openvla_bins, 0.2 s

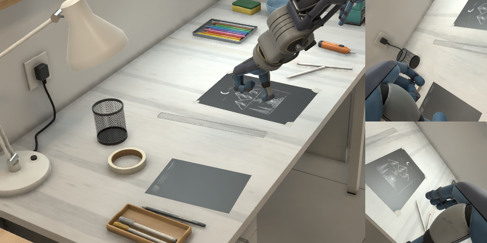R 454 -249 1550, 7 85 52, -84 -23 49, 81, tips 13 -10 103, 18 89 104, 3 90 105, -11 90 102. L 154 -54 1330, 9 85 52, 72 31 -63, 32, tips 13 -9 93, 13 -69 92, 5 -37 63, -9 -34 56. Camera 876, -7 -85 -52

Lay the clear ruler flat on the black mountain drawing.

128 128 128 128 128 128 255 128 128 128 128 128 128 128 128 128 128 128 128 126 128 154 132 153 141 87 128 129 129 128 130 126 128 128 128 128 129 128
